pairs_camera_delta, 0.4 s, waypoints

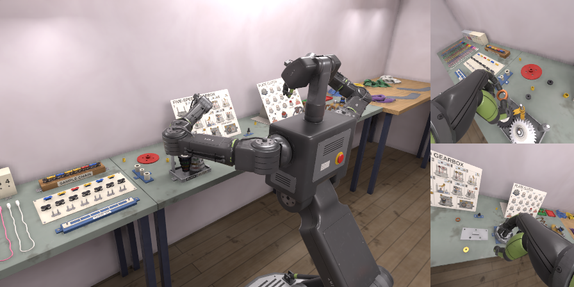R 388 -264 1627, -18 90 39, -16 -42 89, 30, tips 15 24 125, 24 69 125, 7 69 125, -10 40 66, -21 39 59. L -169 -30 1436, -7 71 70, 98 -7 17, 13, tips 17 -28 106, 18 -66 108, 6 -44 63, -10 -43 56, -22 -42 51. Base. Camera 769, -1 -91 -42

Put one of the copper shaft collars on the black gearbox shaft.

R: position x=-6 y=+0 z=+5 rotation rx=-0.2 ry=+0.1 rz=-0.3 grip=+1 thumb thumb_x=+0 thumb_y=-1 thumb_z=-1 index index_x=+0 index_y=+0 index_z=+0 middle middle_x=+0 middle_y=+0 middle_z=+0 ring ring_x=+0 ring_y=+0 ring_z=-1 little little_x=+0 little_y=+0 little_z=+0 | L: position x=-5 y=+1 z=+6 rotation rx=-0.2 ry=+0.2 rz=-0.3 grip=-13 thumb thumb_x=+0 thumb_y=-3 thumb_z=-2 index index_x=+1 index_y=+5 index_z=-2 middle middle_x=+0 middle_y=+0 middle_z=+0 ring ring_x=+0 ring_y=+0 ring_z=+0 little little_x=+1 little_y=+1 little_z=+1 | base forward=+0 left=+0 turn_left=+0.0
